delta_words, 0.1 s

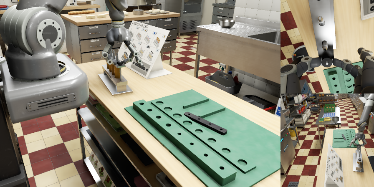R -96 377 1115, 3 100 1, 97 -3 23, 29, tips 0 -28 158, 30 97 175, 0 24 160, -30 97 176. Base. Camera 1375, 0 44 90, 100 0 0

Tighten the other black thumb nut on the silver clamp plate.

R right 1 ccw 24 open 3t500498500i500501499m500501499r500501499 B500500500
